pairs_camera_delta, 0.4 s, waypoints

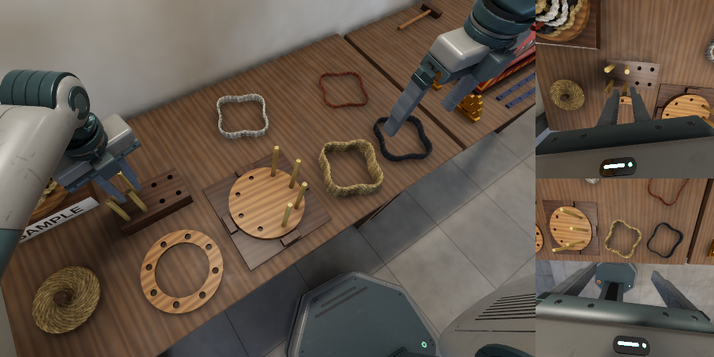R 278 -115 524, -5 46 89, 89 -38 24, 128. L -283 23 585, -5 45 89, 69 -63 36, 26. Base. Camera 701, 5 -45 -89

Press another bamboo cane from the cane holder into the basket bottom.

R: position x=+0 y=+0 z=+0 rotation rx=+0.0 ry=+0.0 rz=+0.0 | L: position x=-1 y=+11 z=+22 rotation rx=+0.0 ry=-0.1 rz=+0.0 | base forward=+0 left=+0 turn_left=+0.0
